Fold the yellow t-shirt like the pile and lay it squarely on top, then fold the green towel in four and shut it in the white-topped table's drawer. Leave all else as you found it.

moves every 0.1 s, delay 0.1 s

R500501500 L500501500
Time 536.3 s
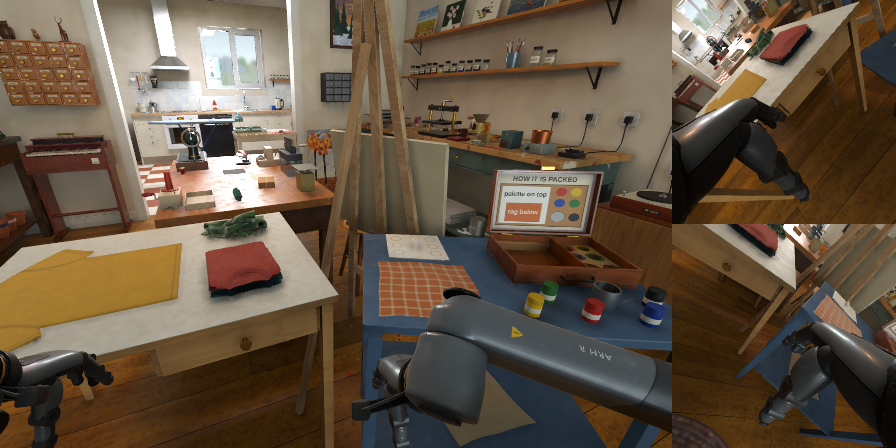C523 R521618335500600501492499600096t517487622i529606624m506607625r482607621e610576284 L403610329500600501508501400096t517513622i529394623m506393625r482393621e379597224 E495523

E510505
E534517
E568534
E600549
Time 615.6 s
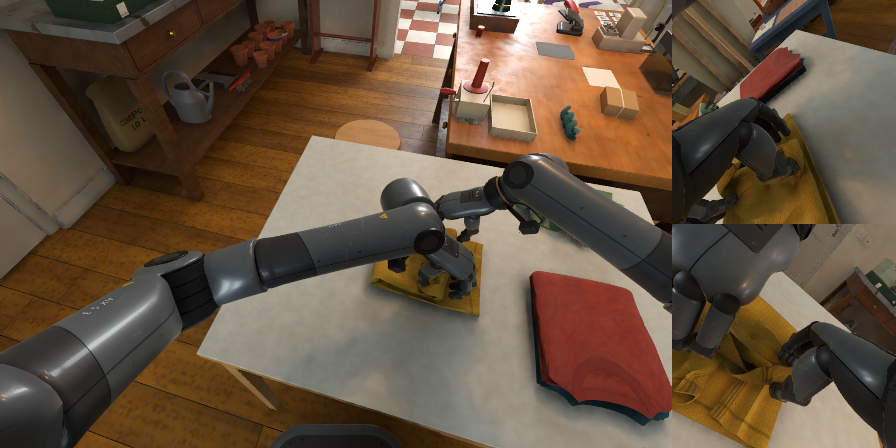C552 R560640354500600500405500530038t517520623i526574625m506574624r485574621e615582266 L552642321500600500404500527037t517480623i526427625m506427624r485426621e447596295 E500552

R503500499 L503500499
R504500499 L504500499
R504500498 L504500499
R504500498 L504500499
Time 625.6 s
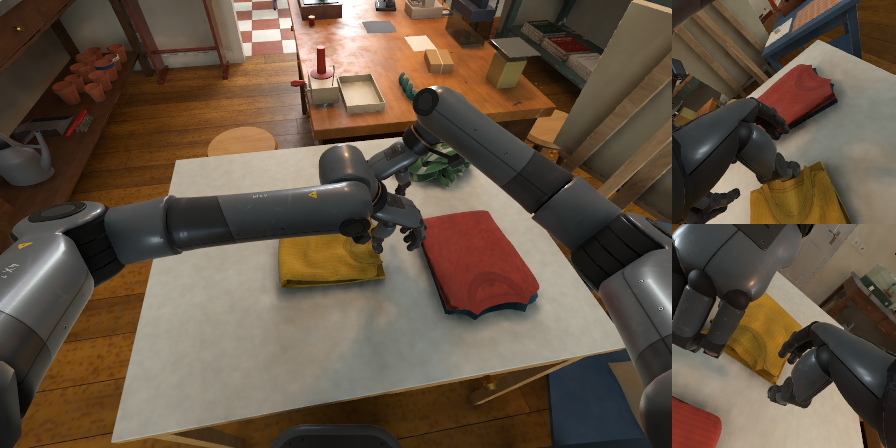C552 R523628370500600499401500485047t517515623i526578625m506579624r485579621e586580298 L529629337500600500403500476047t517485623i526422625m506421624r485421621e421579301 E500552

R495500500500496500500 L495498498500485500500
R494500500500495500500 L495498498500484500500
R495500500500495500500 L494499498500483500500
R495500500500495500500 L494499499501482500500
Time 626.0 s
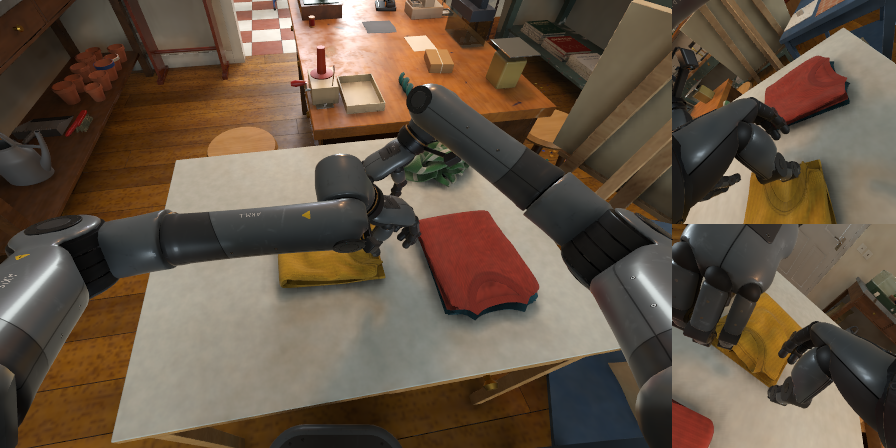C552 R521629371500600499403500478047t517515623i526578625m506579624r485579621e583579300 L526628336500600499412500452047t517485623i526422625m506421624r485421621e418584298 E500552

R494500499500495500500 L494500499501482500500
R494500499500495500500 L495499498500483500500
R495500500500495500500 L495499498500483501500
R495500500500495501500 L495500498500483501500
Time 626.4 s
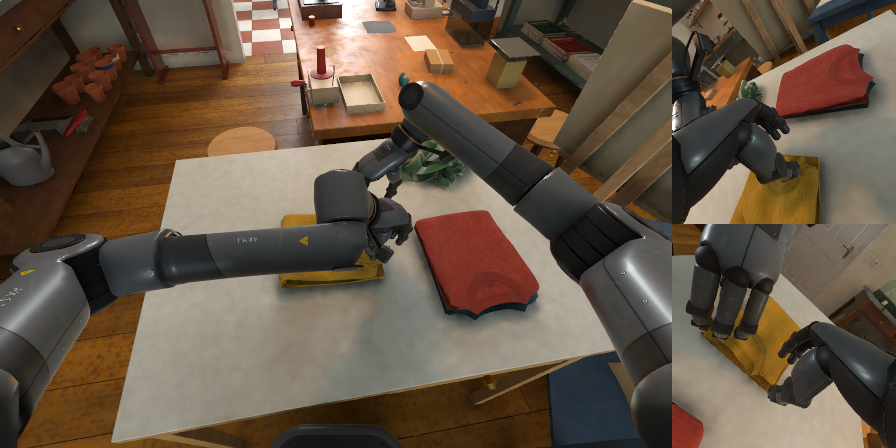C552 R519629370501600499404500471047t517515623i526578625m506579624r485579621e580579302 L524628336501600500428500431047t517485623i526422625m506421624r485421621e418588295 E500552

R495500500500495501500 L495500499500482500500
R496501500500495500500 L495500499500482500500
R495501499500495500500 L495500499500483500500e506506498
R495500499500495500500 L495500499500483501500e507505499
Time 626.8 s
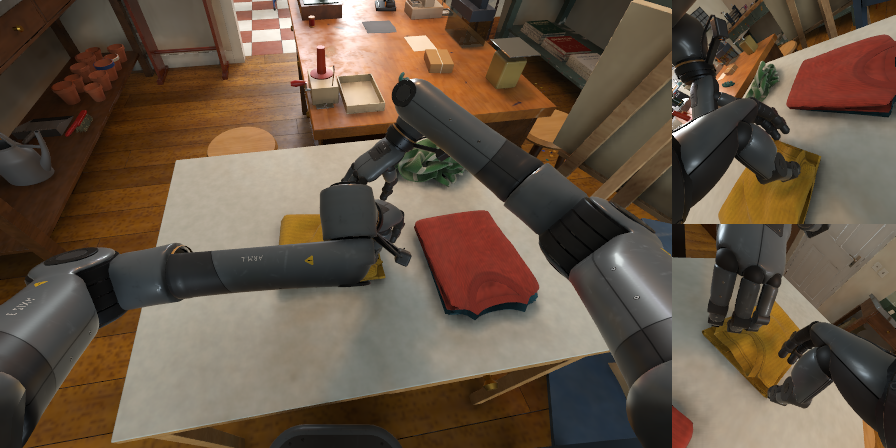C552 R517629370500600499407500464047t517515623i526578625m506579624r485579621e577578303 L522628336501600500446500416047t517485623i526422625m506421624r485421621e420592293 E500552

R496500499500495500500 L496500499500483501500e509506499
R496501499500495500500 L496500499500482500500
R496501499500495500500 L496501499500482500500
R496501499500495500500 L496501499500483501500
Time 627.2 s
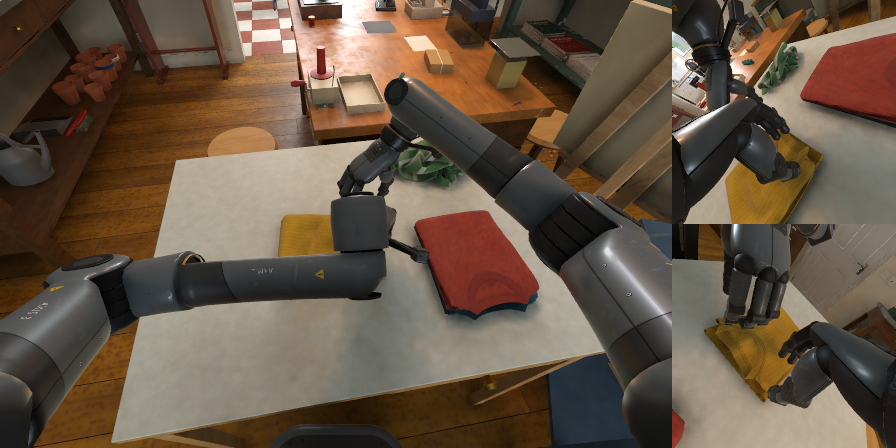C552 R515629370500600499410500456047t517515623i526578625m506579624r485579621e573577305 L520628335501600500473500404047t517485623i526422625m506421624r485421621e425595292 E500552

R496502499500495500500 L496501499500483501500
R495502499500495500500 L496501499500482500500
R496502499501495500500 L496502500500482500500
R496502498501495500500 L496503500500483501500
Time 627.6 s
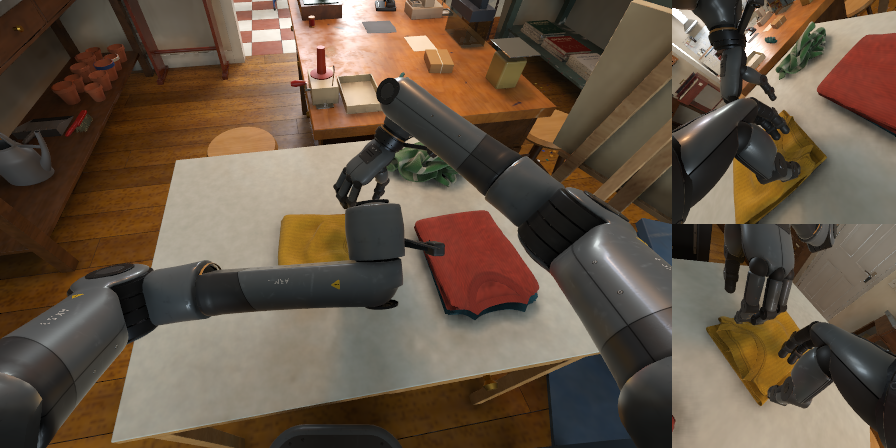C552 R513630369500600499414500450047t517515623i526578625m506579624r485579621e570577306 L518629335501600500500500400047t517485623i526422625m506421624r485421621e430599291 E500552

R496502498500495500500 L496503500501483501500e513504499
R497503498500495500500 L496503500501483500500e513504499
R497503498500495500500 L496504500500483500500e514505498
R496504497500495500500 L496505500500482500500
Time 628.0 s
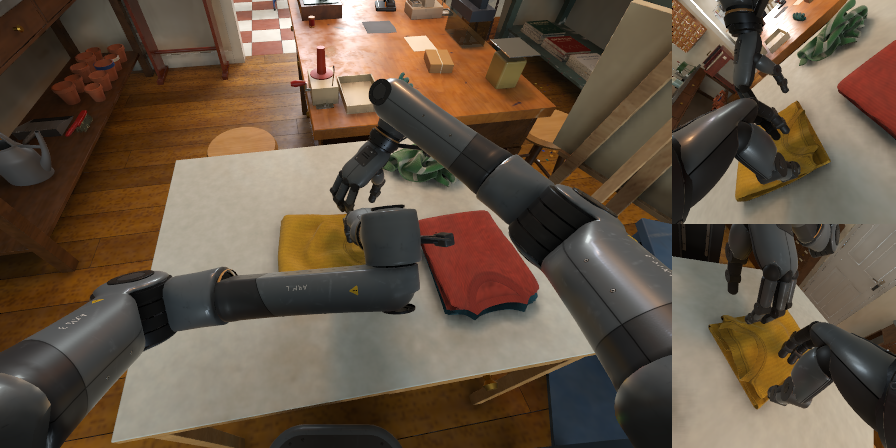C552 R512631369500600500418500443047t517515623i526578625m506579624r485579621e567576306 L516630335500600500525500403047t517485623i526422625m506421624r485421621e436601290 E500552

R496504497500495501500 L497505501500482501500
R497504498500495500500 L498504500500483500500e513499502
R497504498500495500500 L498504501500483500500e501472525
R496504497500495500500 L496505502500483500500e498458536
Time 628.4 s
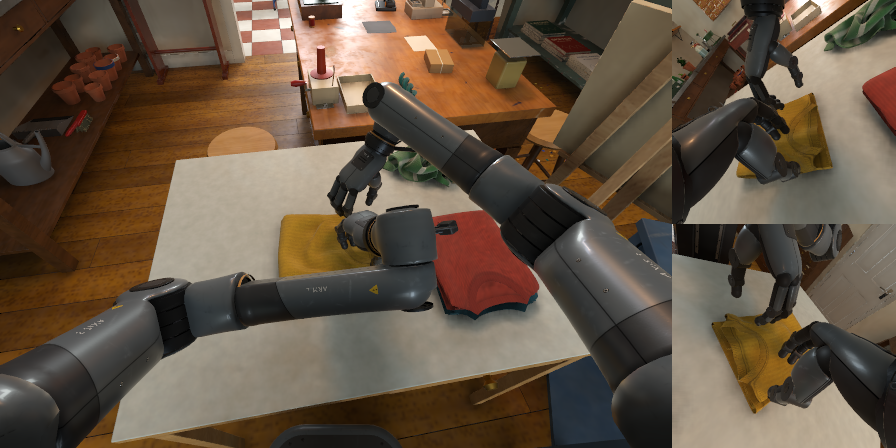C552 R510633368500600500422500437047t517515623i526578625m506579624r485579621e564576307 L515632335501600500550500413047t517485623i526422625m506421624r485421621e440598293 E500552

R497504498500495500500 L494506503500482501500e501459531
R498504498500495500500 L496506501499483500500e506468521
R498504497500496500500 L497504501500484500500e508475515
R498504497500496500500 L497504501500486500500e508482510
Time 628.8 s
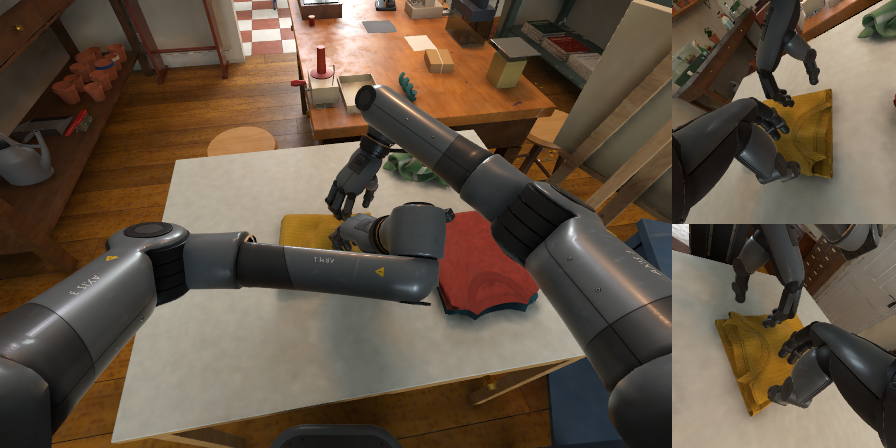C552 R509635367500600500427500432047t517515623i526578625m506579624r485579621e561576307 L513635336500600500570500429047t517485623i526422625m506421624r485421621e442584303 E500552

R498503497500497500500 L498504501500488500500e507487507
R498502498500498500500 L499503501500491500500e506492504
R499502499500498500500 L499502500499493500500e505495503
R500501499 L500501500499495500500
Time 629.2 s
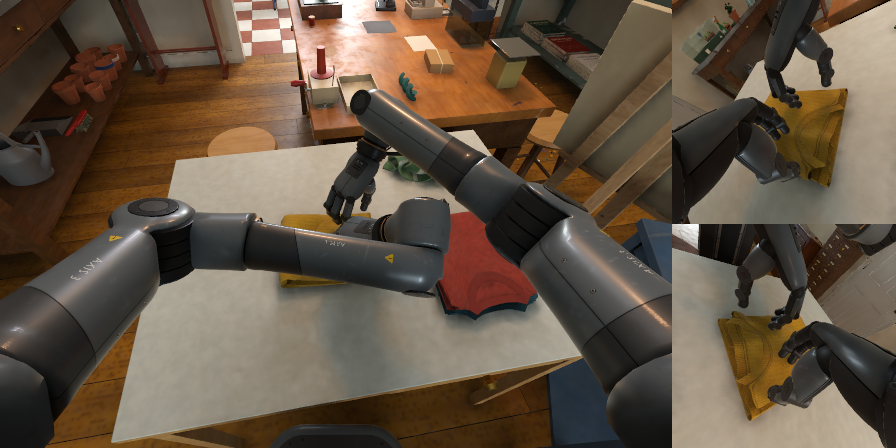C552 R508636366500600500430500429047t517515623i526578625m506579624r485579621e561576307 L512636336500600501580500441047t517485623i526422625m506421624r485421621e444580305 E500552

R500501499500499500500 L500501500500497500500
hold
hold
hold
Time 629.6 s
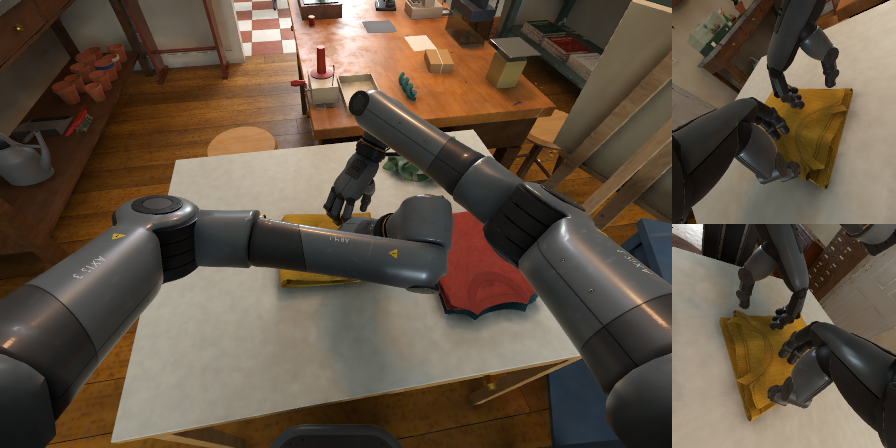C552 R508637365500600500431500428047t517515623i526578625m506579624r485579621e560576307 L512637336500600500583500445047t517485623i526422625m506421624r485421621e445580306 E500552

R499501500 L499502500e500495502
R499503500 L500504500e500492503
R500506500 L500506500e501493503
R500509500 L500509500e501495502
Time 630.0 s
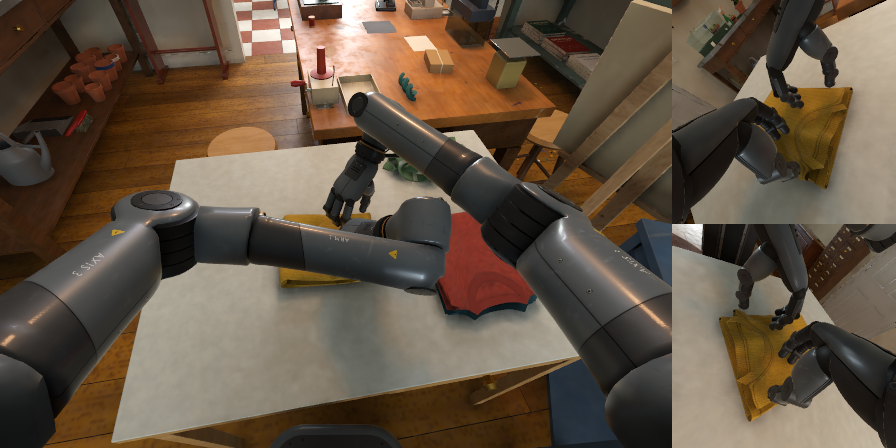C552 R508638366500600500431500428047t517515623i526578625m506579624r485579621e559577307 L512638336500600500583500445047t517485623i526422625m506421624r485421621e445578307 E500552

R500511500 L500511500e501500500
R499510500 L500511500e501502499
R499510500 L500511500
R499509500 L500510500
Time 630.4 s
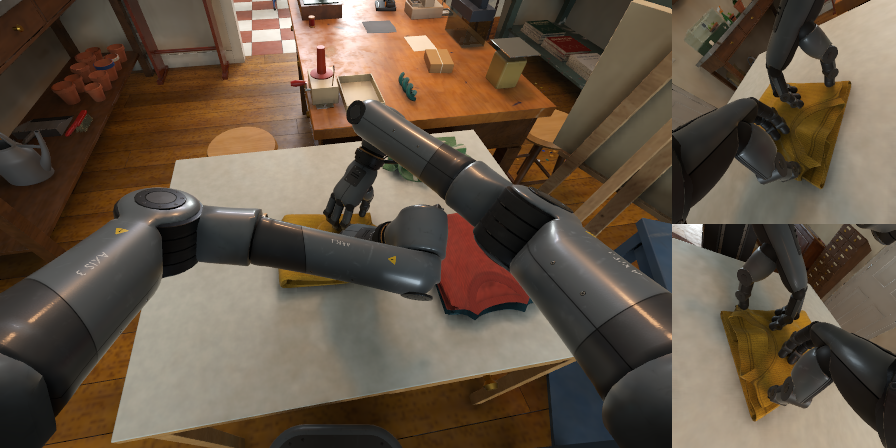C552 R508643366500600500431500428047t517515623i526578625m506579624r485579621e556577307 L512643336500600500583500445047t517485623i526422625m506421624r485421621e446578306 E500552

R500508500 L499508500
R500505500 L500505500
L500503500
hold
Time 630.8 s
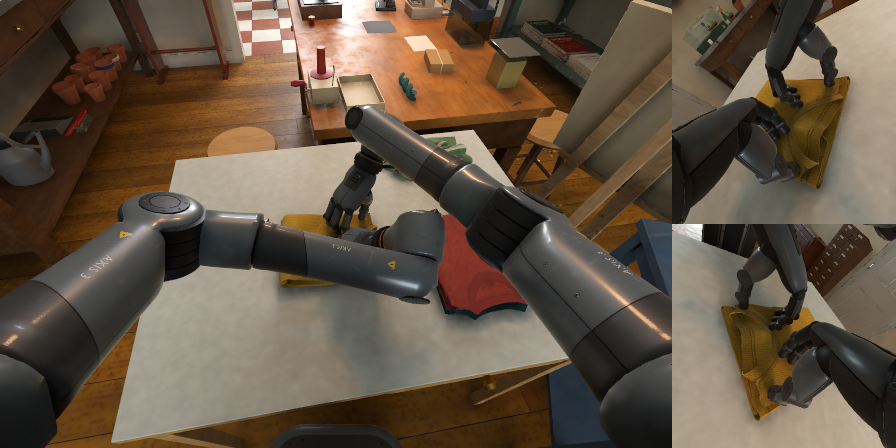C552 R508645366500600500431500428048t517515623i526578625m506579624r485579621e555578307 L512646337500600500583500445047t517485623i526422625m506421624r485421621e446579306 E500552

hold
Li500499500
R500501500
R500502500 L500501500
R500502499 L500502500
R500502500 L500504500
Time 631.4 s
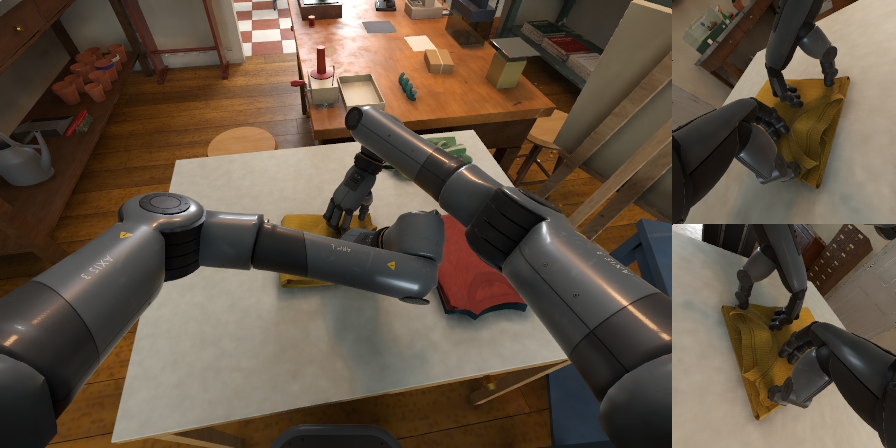C552 R508645366500600500431500428048t517515623i526578625m506579624r485579621e555578307 L512646337500600500583500445047t517485623i526421624m506421624r485421621e446579306 E500552

R500502500 L500504500
R500502500 L500504499
R500503500
Ri500501500m500501501 L500503500
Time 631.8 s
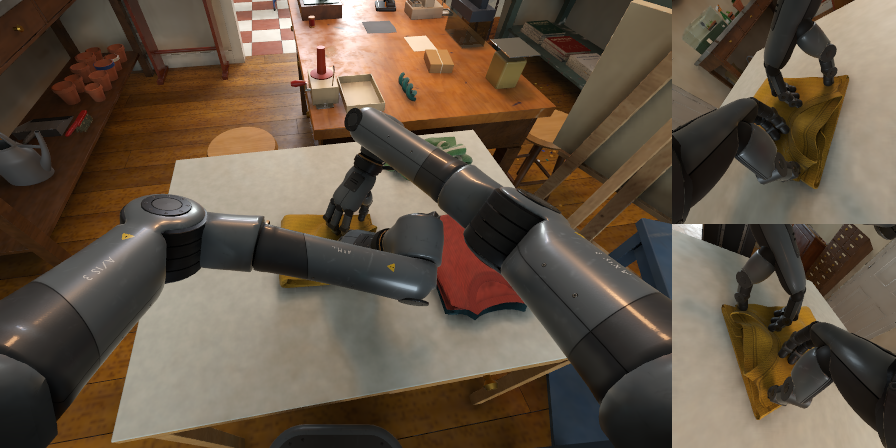C552 R508646366500600500431500428048t517515623i526578625m506579624r485579621e554578307 L512647337500600500583500445047t517485623i526421624m506421624r485421621e447580306 E500552

R500502500
R500503500 Li500500501m500500501
L500503500t500501501
R500503500
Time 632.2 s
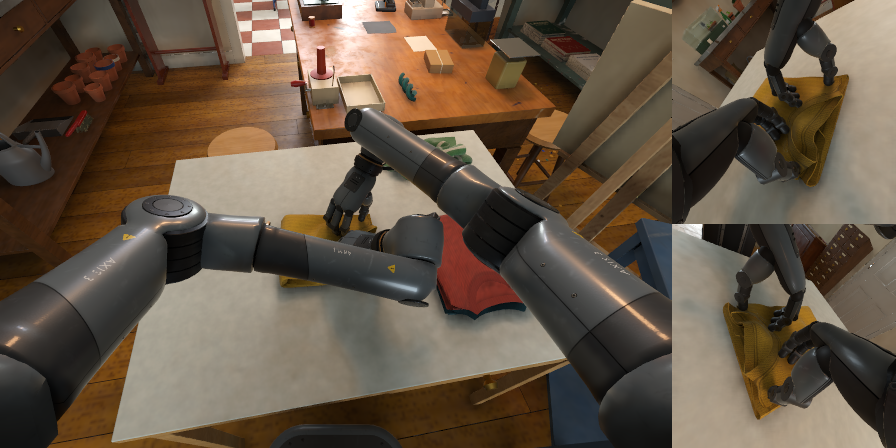C552 R508646366500600500431500428048t517514623i526579625m506579625r485579621e554578307 L512647337500600501583500445047t517485623i526421625m506421624r485421621e447580306 E500552

Li500499500
R500504500 L499504500
hold
Lt500500499
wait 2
Rt500503500i500497500m500497500r500497500 Lt500497500i500504500m500504500r500503500
R500504499t500505500i500495500m500495500r500495500 L500504501t500495500i499506500m500505500r500505500
R500504498m500495500 Lm500505500
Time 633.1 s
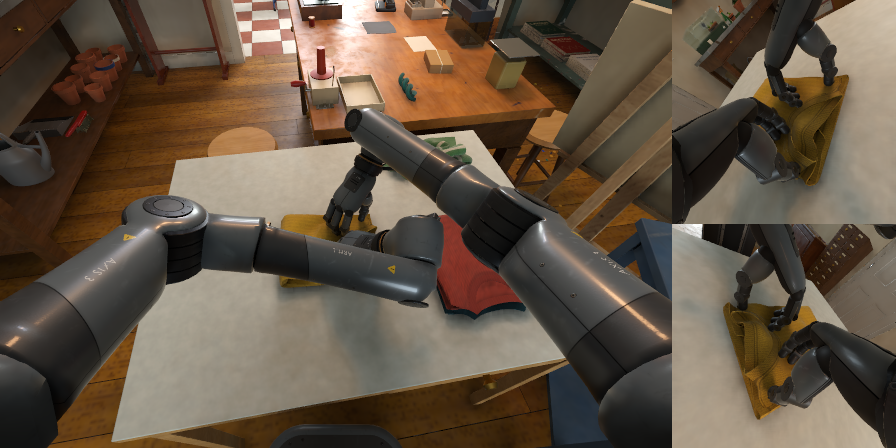C552 R508646366500600500431500428046t517515623i526578625m506578625r485577621e554578307 L512648337499600501583501445045t517484623i526423625m506422625r485423621e447580306 E500552

Rt500505500i500495500m500495500r500495500 L500503501t500496500i499506500m500505500r500505500
R501504499i500495500m500495500r500495500 L500504502t500496500i499507499m500505500r500505500
R502504499t500504500i500495500m500495500r500495500 Lt500496500i499507499m500505500
R502504499t500504500i500495500m500495500r500495500 L501504501t500496500i499507499m500505500r500504500
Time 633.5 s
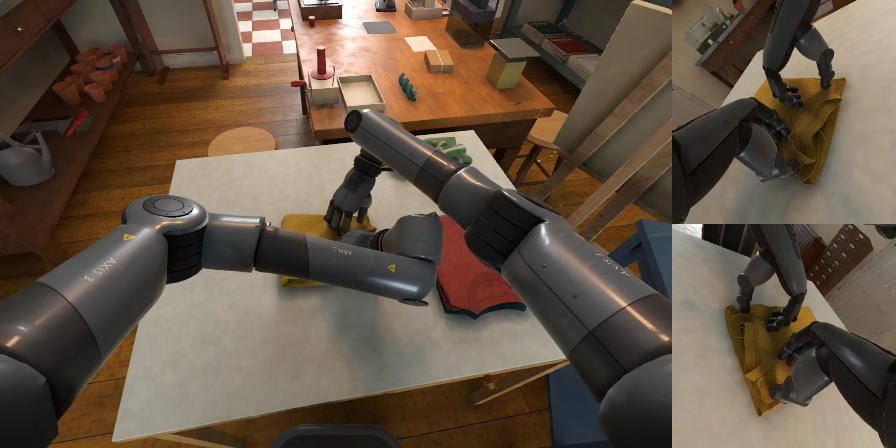C552 R507646365500600500431500427039t516518624i526574625m506573624r485572621e555578307 L512648338499600501583501445037t517481624i526427625m506427624r485428621e447580306 E500552

R502504499t501505500i500495500m500495500r500495500 L501503501t500496500m500505500r500504500
R502504498t501505500i499494500m500495500r500495500 L501503502499501499500t500495500m500505500r500504500
Rt501505500i499494500m500495500r500495500 L501504502t500495500i500504500m500505500r500504500
R502504499t500506500i499494500m500495500r500495500 Lt500495500i500504500m500505500r500504500
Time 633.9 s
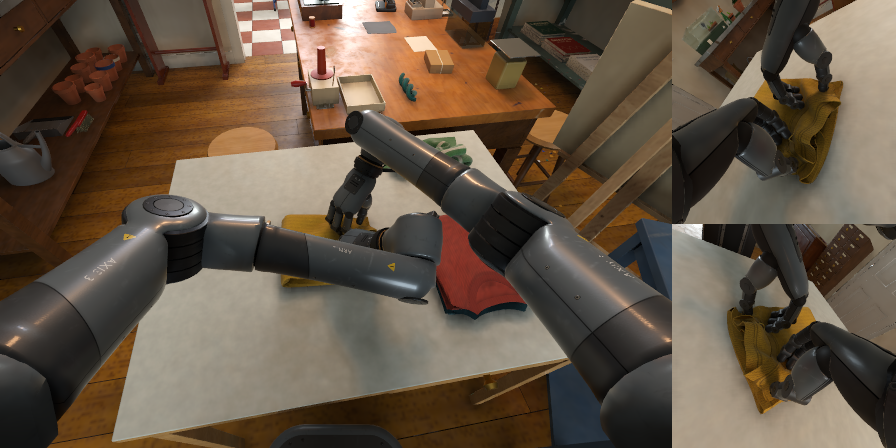C552 R508646365500600500431500428029t516522624i525568625m506566624r486565621e557579307 L512648338500600501583501444028t517477624i525432624m506433624r486433621e447580306 E500552

R502505499t500506500i499493500m500495500r500495500 L501504501t500494500i500504500m500505500r500504500
R501504499t500506499i499493499m500495500r500495500 L500504502t500494500i500505500m500505500r500505500
R501504499t501506499i499492499m500495500r500495500 L500504502t500493500i500505500m500505500r500505500
R501505499t501506500i499492499m500495500r500495500 L500504502t500493499i500505500m500505500r500505500
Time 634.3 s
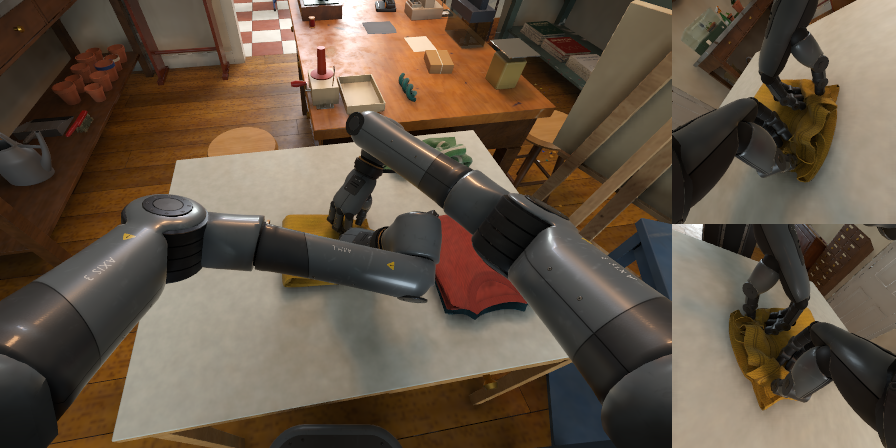C552 R508646364500600500431500427019t516527624i525562625m506561625r486559621e558580306 L512648339500600501583501444020t517473624i525436625m506437625r486438621e447580306 E500552

R502504499m500495500r500495500 Lt500492499i499506500m500505500r500505500
R502504498t500506500i499494500m500495500r500495500 L501504502t500492499i499506500m500505500r500505500
Rt500508500i499493500m500495500r501494500 Li499507500m500506500r500505500
Rt501508500i499493500m500495500r501494500 L501504501t501493499i499508499m500506499r500505500
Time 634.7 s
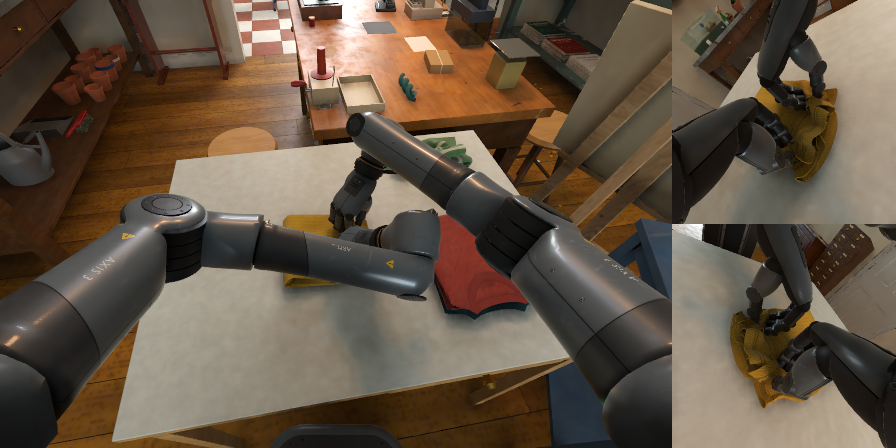C552 R508646363500600501431500428010t516529624i524557626m506556625r487554621e559581306 L512648340500600501583500444010t516468624i525440626m506442625r487444621e447579306 E500552

R502505499t501503499i499491498m500494500r500495499 Lt501498499i499506499m500506499r500505500
Rm500493500 Li500503498m500506499r500505500
R501504500t501511497m500498498 Li500502499m500506500r500505500
Rt502520495i499492497m500497497 Lm500506499
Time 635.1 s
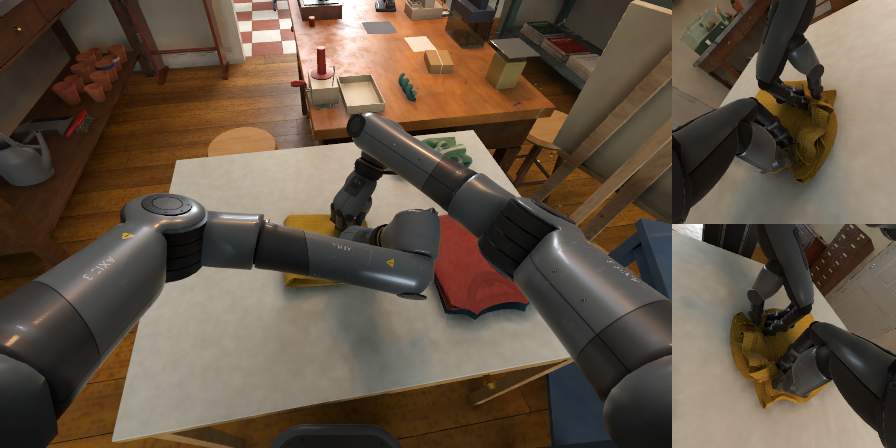C552 R508646363500600501431500427006t516528625i524551625m506551626r487549621e560581306 L512648340500600501583500444007t517468624i524443625m506446625r487450621e447579306 E500552

Rt503526493i499489496m500496497r500499500 Lt501493499i500505499m500502499r500501500
Rt503526492i499487495m500494497 Lt501486496i499509497m500503497r500501499
Lt502479493i499513495m500505496
Lt502480493m500506497
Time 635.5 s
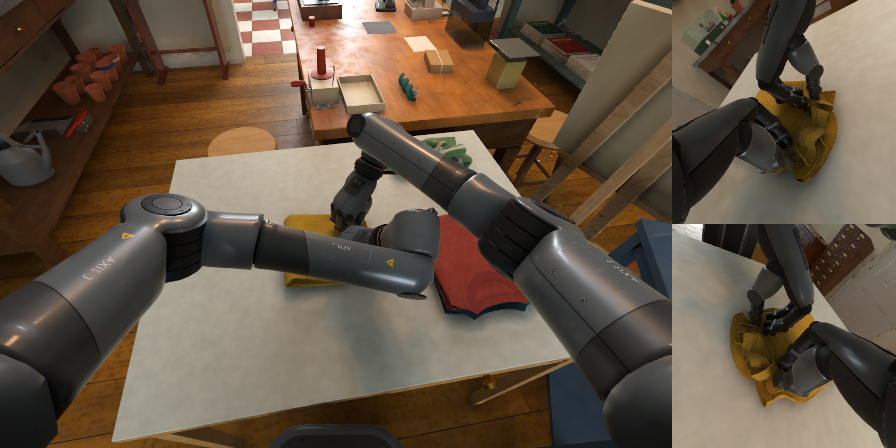C552 R508646363500600501431500428004t516532625i524552625m506553625r487549621e559581306 L512648340500600501583500444004t517466624i524445625m506447625r487452621e447579306 E500552

hold
R501504500
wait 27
R501503500499500501500 L500502500
R501500500 L499500500500500501500
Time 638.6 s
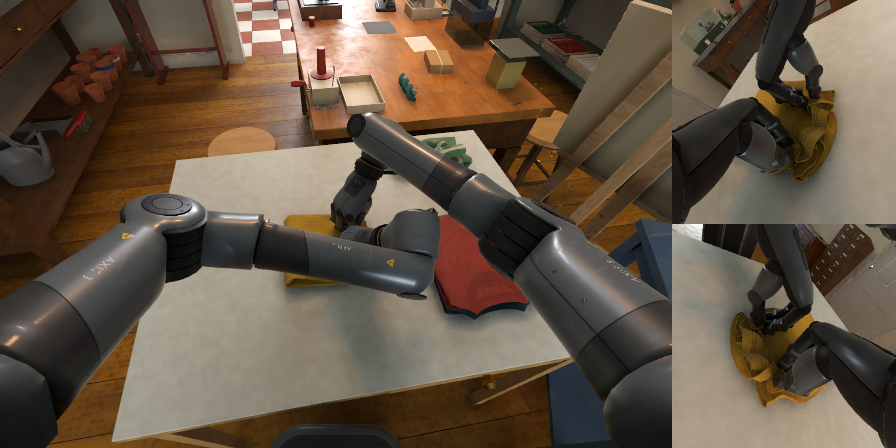C552 R508646363499600500431500428004t516532625i524552625m506553625r487549621e560581306 L512647340500600501583500444000t517463623i524446625m506447625r487452621e447579306 E500552

R500497501498500501500 L499497500500499503500
R499493501497500502500 L499493500501499503500
R499489501497500503500 L499490500502500503500m500506497
R498488500497500503500 L498488500502500504500
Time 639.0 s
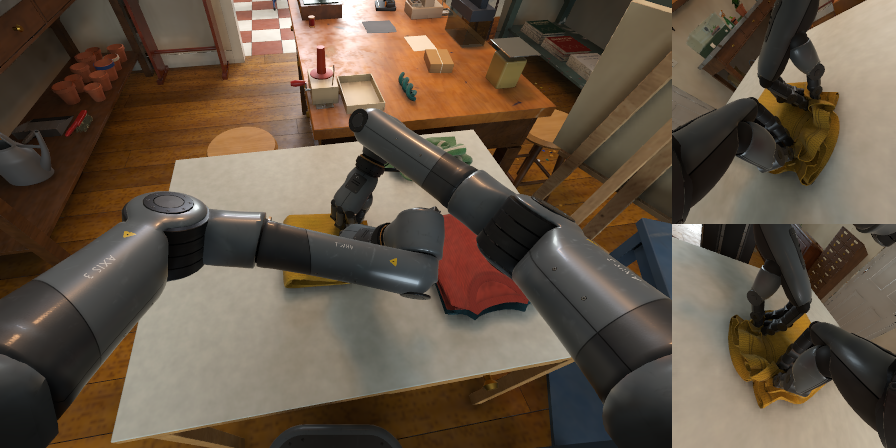C552 R508643363497600497431495428004t516533624i524552625m506553625r487550622e559580306 L511645339496600502583504445000t517462623i524446624m506448625r487452621e447578306 E500552

R498488500497500503500t503524492 L499487499502500504500i499511496
R499488500496500503500 L499488499502500504500
R499488500497500503500 L499490499502500503500e503493503
R499489500497500503500 L499492500502500502500m500506497e503492503
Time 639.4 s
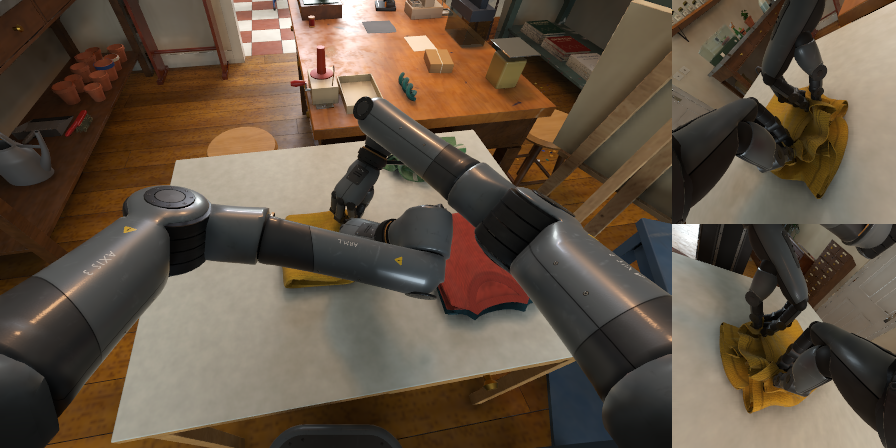C552 R507638362492599492431489428003t516533624i524552625m506553625r487550622e558578307 L511640339491599505583510445000t517462623i524446625m506448625r487452621e449576307 E500552

R500492500 L499494500501499502500e502493502
R499495500499500501500 L500497499e502494502
L500499500500500501500e501498501
hold
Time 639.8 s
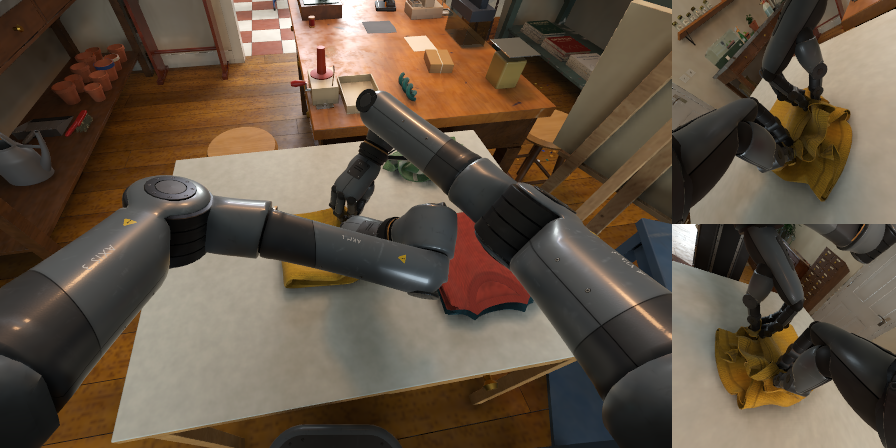C552 R506636362490599490432486428003t516533624i524552625m506553625r487549622e557577307 L510638339489599506583513445000t517462623i524446625m506448625r487453621e450574308 E500552

hold
L500500499
hold
hold
L500500500
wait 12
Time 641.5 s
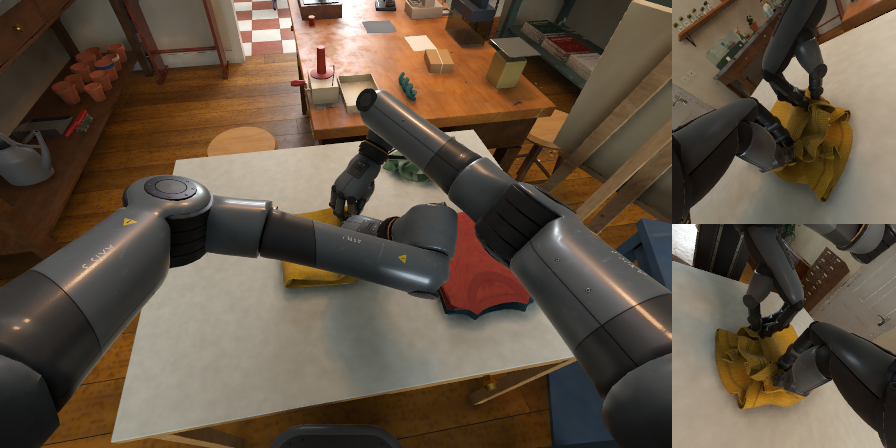C552 R507636362490599490432486428003t516533624i524552625m506554625r487549622e558577307 L510638339489599506583513445000t517462623i524446625m506448625r487453621e450574308 E500552

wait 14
R500502500 L500502500500500499500
R501505500502500498500 L501505500499500498500
R501508499503500497500 L501507500498500496500
R501510499504500496500 L501509500497500495500
R501512499505500496500 L501511500497500495500
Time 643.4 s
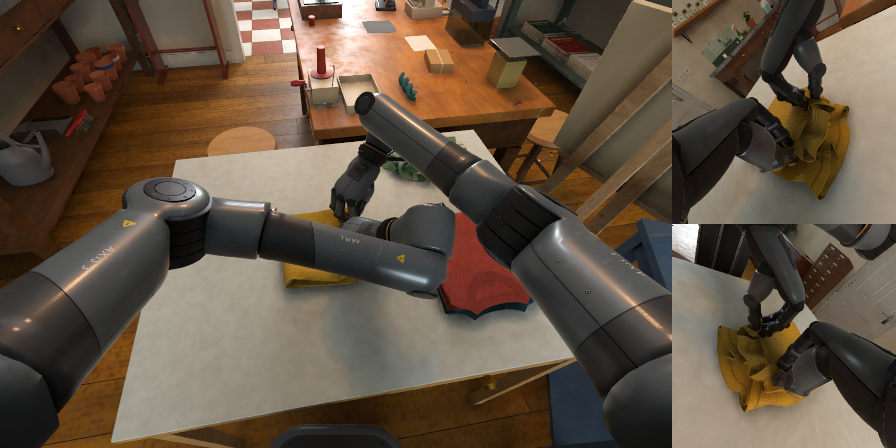C552 R507638362493599492431489428003t516533624i524552625m506553625r487549621e558578307 L511640339492600505583509445000t517462623i524446625m506448625r487453621e449575308 E500552

R501512499505500496500 L502510500498500495500
R502510499503500496500 L502508500498500496500
R501506500502500497500 L501506500498500497500
R500503500
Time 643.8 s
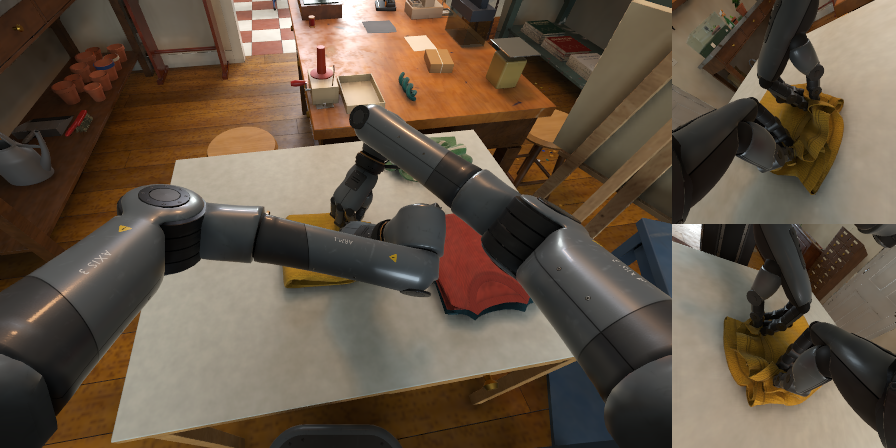C552 R508643362499600498431498428003t516533624i524552625m506553625r487549621e560580306 L512644339499600501583502445000t517462623i524447625m506448625r487453621e447577307 E500552

hold
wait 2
Rt503523492i499488495m500494497r500499500 Lt502485495i499510496m500505498r500499501
Rt502511496i500502500m500504499r499509501 Lt501496498i500499499m500495500r499491502
R500500501t501492499i502518501m500518500r498522501 Lt500514501i502482501m500482501r498480502
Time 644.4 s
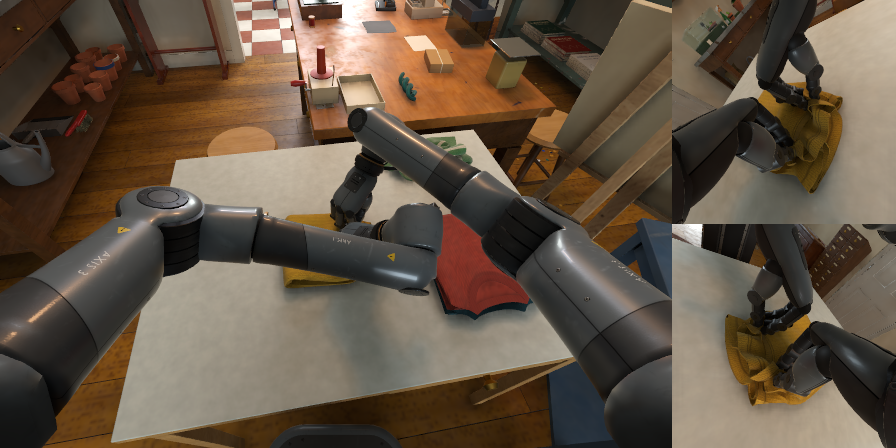C552 R508643362500600499431499428003t516533625i524551625m506554625r487550622e560581305 L512645339500600500583500445000t517462623i524446625m506448625r487452621e446577307 E500552

Rt501481499i503528500m500521500r497529499 Lt500524501i502479501m500477500r497472500
R500500500t501477500i503526498m500516499r498522499 Lt499526501i502482500m500482499r498480499
Rt500485500i502515498m500512499r499511499 Lt500515500i501487499m500486499r499490499
Rt500495500r500504499 Lt500505500m500493500r499493499
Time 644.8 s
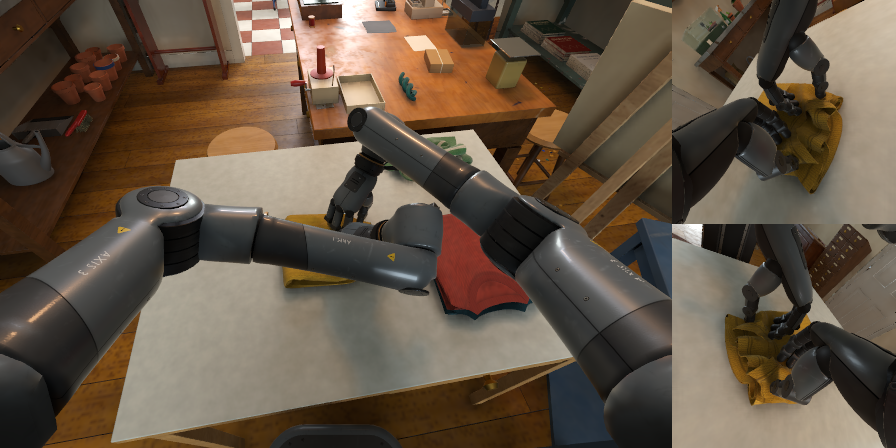C552 R508643363500600499431499428044t517515624i526578625m506574625r485578621e560580306 L512645339500600500583500445042t517485624i526426625m506426624r485425622e446577307 E500552

hold
Rr500501500 Li500496500
Lr500499500
L500500500i500497500
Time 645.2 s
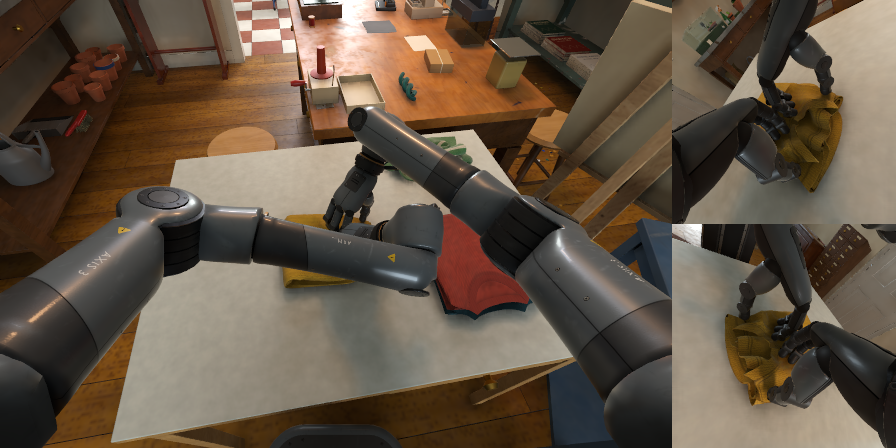C552 R508643363500600499431499428050t517513624i526579625m506580624r484580621e560580306 L512645339500600500583500445050t517487624i527420625m506420625r484420621e446577307 E500552

R500500500 Li500497500
R500500501 L500500499
R499500502i500501500 L500500498
R499500502 L500500498500501500500i500500499
R499500502 L500499498i500501500
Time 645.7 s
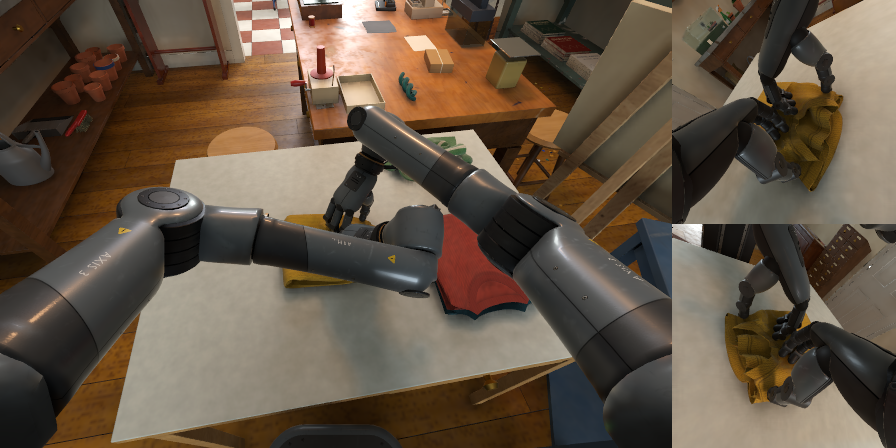C552 R508643363500600499431499428050t517513624i527580625m506580624r484580621e559580306 L512645338500600500583500445051t517487624i527418625m506420625r484420621e446578306 E500552

R500501502501500500500 L500499498i500502500
R500500502 L500500497
R500500502 L500500497
R499500502 L500500498
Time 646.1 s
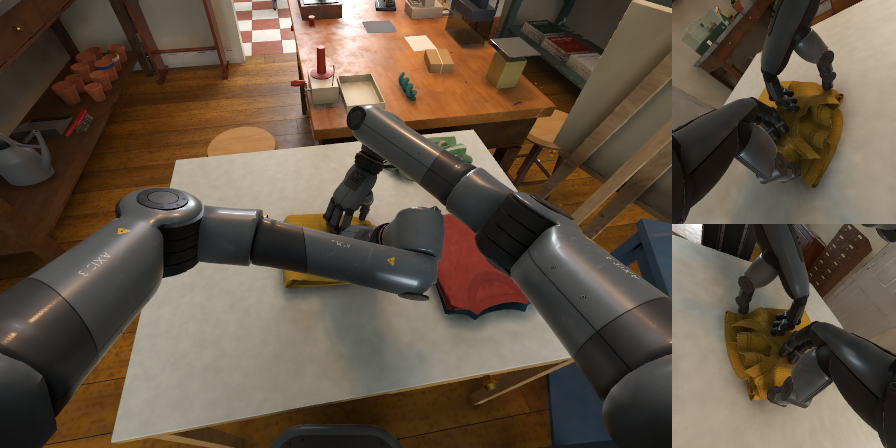C552 R508644364500600500431500428051t517513624i527580625m506580624r484580621e558579306 L512645337500600500583500444050t517487624i527420625m506420625r484420621e446578306 E500552

R499500502 L500500498
R500500502 L500500498
R500500502 L500500498
R500500502 L500500498
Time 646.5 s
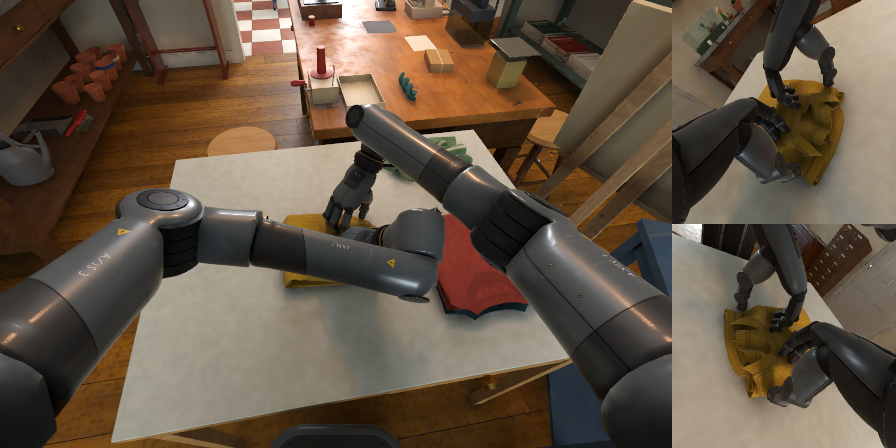C552 R508644365500600500431500428051t517513624i527580625m506580624r484580621e556578307 L512645337500600500583500444050t517487624i527420625m506420625r484420621e446578306 E500552

L500500498
R500500501 L500500498
R500500501
hold
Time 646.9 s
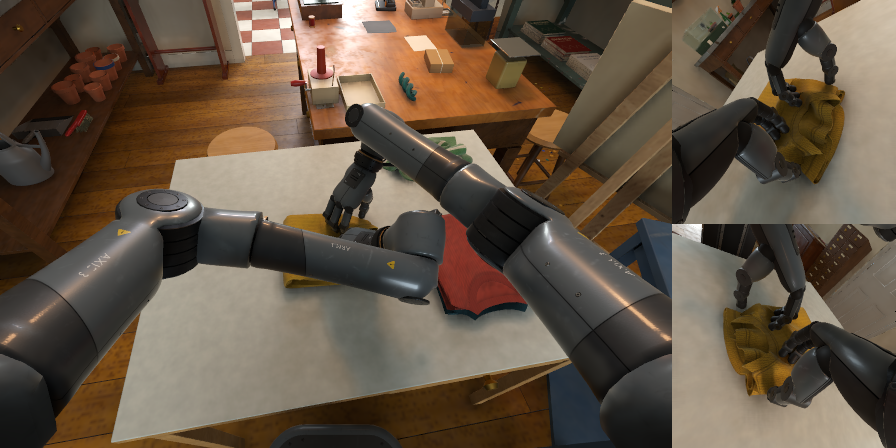C552 R508644366500600500431500428051t517513624i527580625m506580624r484580621e555578307 L512645336500600500583500444050t517487624i527420625m506420625r484420621e446578306 E500552

hold
R500499500t500498500i500501500m500502500r500502500 L500499500500501500500t500501500i500498500m500498500r500498500
R500498501t500493500i501507500m500508500r499507500 L500498499t500507500i501493500m500492500r499493500
R500497501500501500500t500491500i501509500m500509500r499509500 L500497499500503500500t500509500i501491500m500491500r499491500
R499495501500502501500 L500495499500505500500
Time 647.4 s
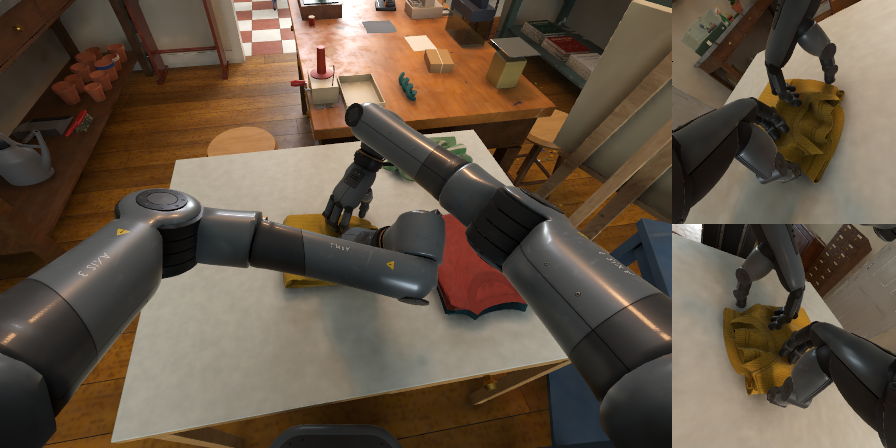C552 R507643366500600500431500428058t517510624i527584625m506584624r484584621e555577307 L512644336500600500582500443058t517490624i527416625m506416625r484416621e445578306 E500552

R500493501500502501500 L500493499500506499500
R500492502500503500500 L501492498499507499500e494490504
R499491502499503500500 L501491498499509500500
R499491502499503501500 L500490498499510500500
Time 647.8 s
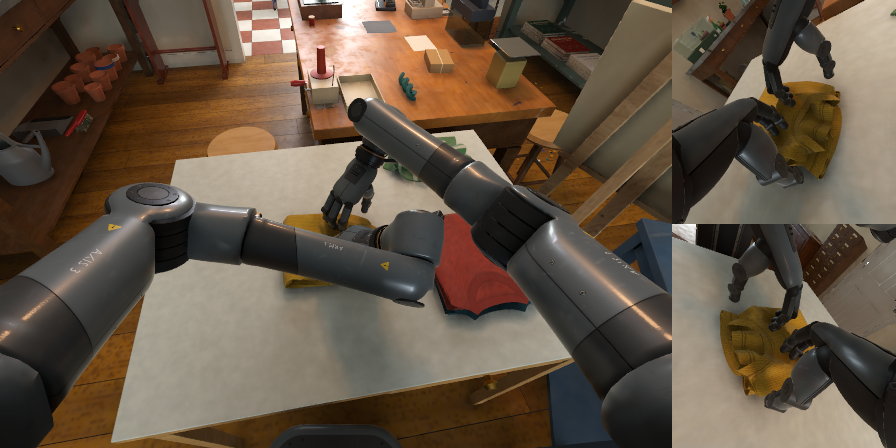C552 R507641367499600500429500430068t517504624i527589625m506589624r484589621e557577307 L512642335501600500577499436068t517496624i527411625m506411625r484411621e443575307 E500552

R499491502499504501500 L500491498499510499500
R500492502500504500500 L500491498500510499500
R500492502500504500500 L501492498500510499500
R500493502499504501500 L500493498499510499500
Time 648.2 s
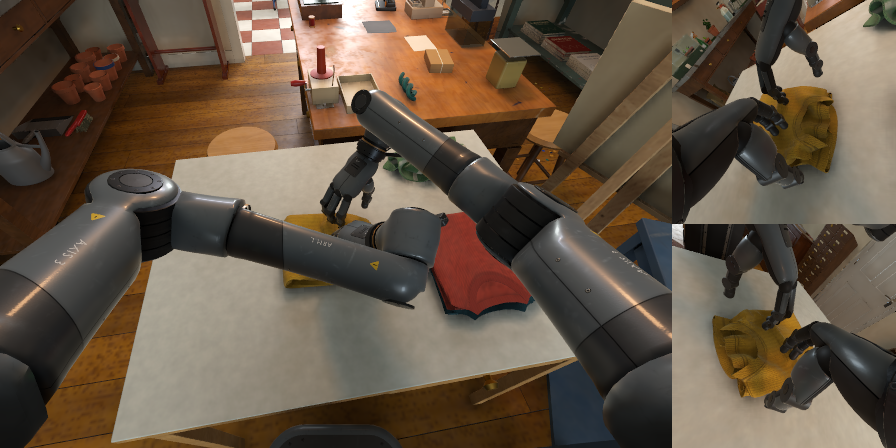C552 R507636368498600499425498434069t517504624i527589625m506589624r484589621e559577307 L512637334501600499565498424068t517496624i527411625m506411625r484411621e439571309 E500552

R499494502499503501500 L500494498499510499500
R499495501500503500500 L500495499499510500500
R499496501500504501500 L500496499499513500500
R500498501499505501500 L500497499499516500500
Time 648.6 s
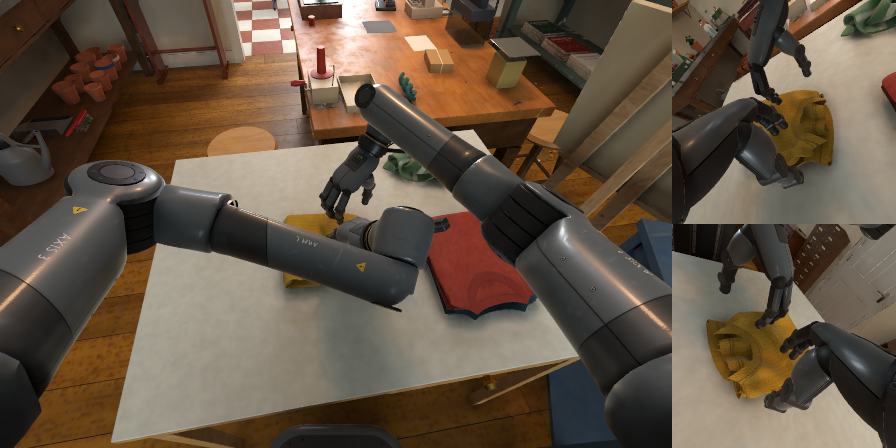C552 R507634368497600499421497439069t517504624i527589625m506589624r484589621e561577307 L513635334502600497553496415068t517496624i527411625m506411625r484411621e435568309 E500552

R499498501499506501500 L501498499499518500500e487488501
R499497501499506501500 L500498499499519500500
R500497500500506501500e510501499 L500497499499519499500
R500498500500505501500 L500498498498519499500
